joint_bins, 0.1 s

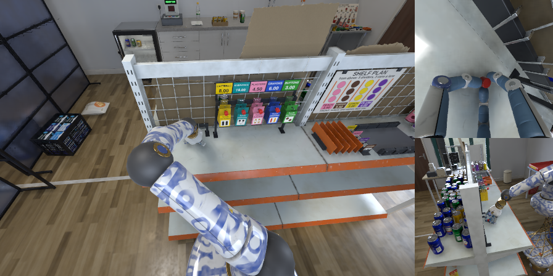R joints -60 58 -58 100 64 28 50, 634 133 8, 49 -14 -86, 18 -95 25, 11, tips 0 -13 133, 13 7 150, -11 6 133. Torso joints 557. Base. Camera 19 142 681, 68 -8 -73, -11 -99 0

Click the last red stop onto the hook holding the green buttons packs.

125 127 124 130 130 131 127 0 128 128 128 128 128 128 128 128 128 129 128 128 128
